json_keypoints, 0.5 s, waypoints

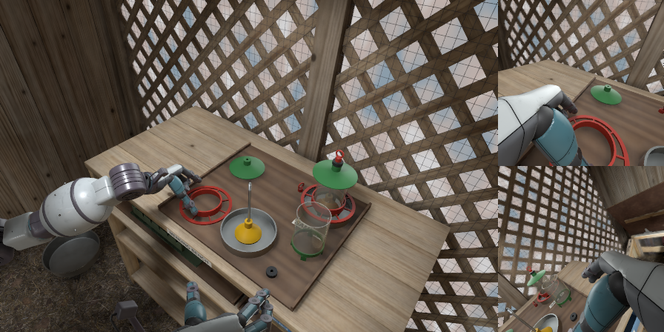R 604 -46 225, 33 82 -47, 93 -38 0, 119, tips 21 -14 152, 30 130 154, 6 130 155. L 580 413 61, 62 -14 -77, -21 -98 1, 85, tips 21 14 152, 21 -130 153, 9 -54 93. Base. Camera 554 -372 823, 19 74 -64, 97 -24 2
{"right": {"points": [563.9, -144.1, 281.5, 539.3, -19.8, 225.3, 668.1, -71.9, 225.3], "thumb": [21.4, -13.6, 151.9], "index": [29.9, 129.6, 153.6], "middle": [5.8, 130.3, 154.5]}, "left": {"points": [505.4, 429.7, 153.0, 569.3, 361.3, 61.2, 591.3, 464.3, 60.3], "thumb": [21.4, 14.0, 151.7], "index": [21.3, -129.6, 152.7], "middle": [8.9, -54.0, 92.9]}, "base": [0.0, 0.0, 0.000]}

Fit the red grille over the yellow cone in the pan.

{"right": {"points": [564.6, -144.2, 281.1, 539.9, -19.9, 224.9, 668.8, -72.0, 224.8], "thumb": [21.2, -13.5, 151.9], "index": [30.0, 129.5, 153.6], "middle": [5.7, 130.2, 154.5]}, "left": {"points": [528.5, 424.6, 124.2, 593.2, 356.9, 32.7, 615.1, 459.4, 32.4], "thumb": [21.4, 13.6, 151.9], "index": [21.4, -128.7, 152.9], "middle": [8.9, -54.0, 92.6]}, "base": [0.1, 0.0, 0.000]}
